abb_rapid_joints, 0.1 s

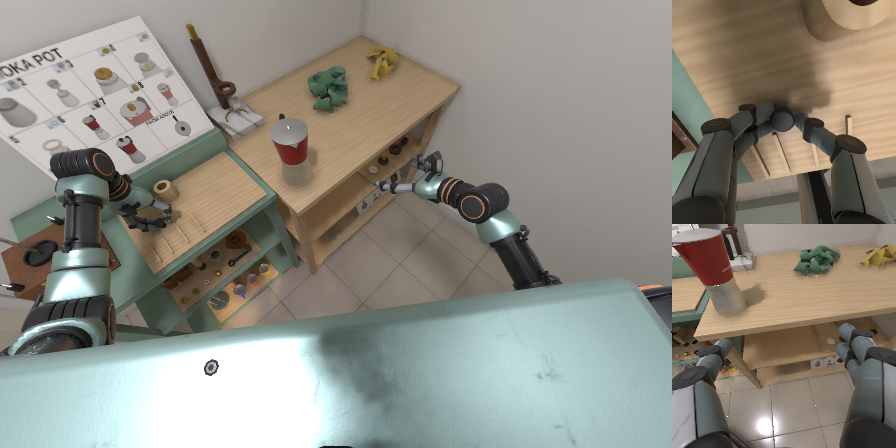R joints -13 33 123 48 -43 74, 523 -230 916, 78 44 -45, 49 -87 -1, 118, tips 0 -68 145, 12 67 146, -12 67 146. L joints 22 33 80 31 -104 103, 511 459 814, 0 0 -100, 31 -95 0, 21, tips 0 19 146, 12 -19 147, -12 -19 147. Torso joints 687. Base. Camera 117 -8 1430, 46 -6 -88, -13 -99 0
T_ROB_R: MoveAbsJ [-13.2,33.0,123.0,48.4,-43.1,73.8], vmax, fine, tool0;
T_ROB_R: g_MoveTo 118.0;
T_ROB_R: Set_thumb [0.0,-68.0,145.2];
T_ROB_R: Set_index [11.5,67.3,146.5];
T_ROB_R: Set_middle [-11.5,66.9,146.2];
T_ROB_L: MoveAbsJ [22.3,33.0,80.0,31.2,-103.7,102.5], vmax, fine, tool0;
T_ROB_L: g_MoveTo 21.2;
T_ROB_L: Set_thumb [0.0,19.4,146.3];
T_ROB_L: Set_index [11.5,-19.2,147.3];
T_ROB_L: Set_middle [-11.5,-18.7,147.0];
Set_torso [687.2];
Set_base [0.0,0.0,0.0];

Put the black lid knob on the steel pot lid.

T_ROB_R: g_MoveTo 118.1;
T_ROB_R: Set_thumb [0.0,-68.7,145.0];
T_ROB_R: Set_index [11.5,67.2,146.5];
T_ROB_L: g_MoveTo 2.7;
T_ROB_L: Set_thumb [0.0,-3.4,134.7];
T_ROB_L: Set_index [11.5,-1.0,139.2];
T_ROB_L: Set_middle [-11.5,0.6,138.9];
Set_base [0.0,0.1,0.0];
